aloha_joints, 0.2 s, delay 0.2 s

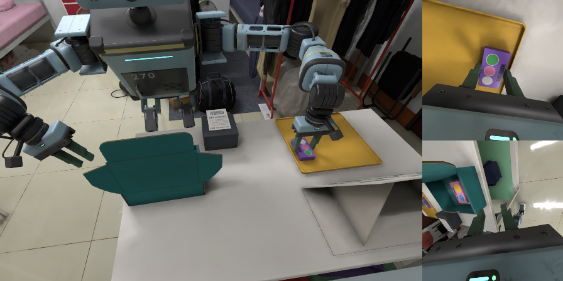R joints 112 49 -67 99 104 -86 50, 533 -188 120, -1 46 -89, 0 -89 -46, 35. L joints 134 72 -108 89 94 -84 14, 507 503 30, -1 0 -100, -4 -100 0, 50. Torso joints 320. Base. Camera 960 132 586, -69 7 -72, 13 99 -3
[2.347, 1.260, -1.878, 1.556, 1.637, -1.465, 0.247, 0.45, 1.959, 0.856, -1.162, 1.736, 1.811, -1.493, 0.874, 0.32, 0.320, 0.000, 0.000, 0.000]

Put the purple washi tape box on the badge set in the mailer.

[2.357, 1.261, -1.869, 1.557, 1.639, -1.483, 0.248, 0.35, 1.959, 0.856, -1.162, 1.737, 1.811, -1.493, 0.874, 0.32, 0.320, 0.000, 0.000, 0.000]
